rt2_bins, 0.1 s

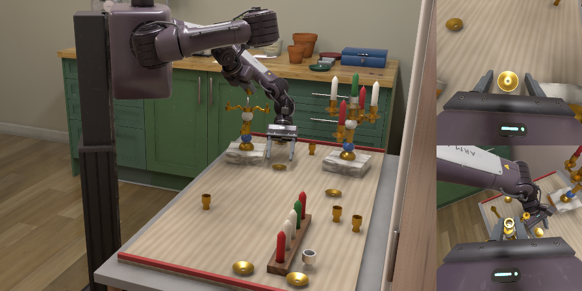R 430 121 286, 55 44 -71, 63 -78 0, 23. L 526 15 59, -25 -67 -70, -94 35 0, 70. Base. Camera 31 -1648 729, 15 93 -34, 99 -16 1

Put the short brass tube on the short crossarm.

0 127 130 127 128 128 128 226 128 128 128 128 128 128 93 128 128 128
